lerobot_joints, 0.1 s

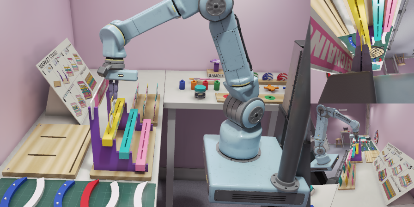R joints -33 17 -36 104 8 74 53, 509 85 1053, 4 27 -96, -100 -1 -4, 1. Torso joints 466. Base. Camera 308 1057 1498, 6 -90 -44, -100 -6 0
{"j1.pos": -33.3, "j2.pos": 17.4, "j3.pos": -36.2, "j4.pos": 104.0, "j5.pos": 8.2, "j6.pos": 74.3, "j7.pos": 53.4, "grip.pos": 1, "t1.pos": 465.6, "forward.pos": 0.0, "left.pos": 0.0, "turn_left.pos": 0.0}

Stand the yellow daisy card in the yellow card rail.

{"j1.pos": -33.3, "j2.pos": 17.3, "j3.pos": -36.2, "j4.pos": 104.2, "j5.pos": 8.2, "j6.pos": 74.1, "j7.pos": 53.4, "grip.pos": 1, "t1.pos": 465.7, "forward.pos": 0.0, "left.pos": 0.1, "turn_left.pos": 0.0}
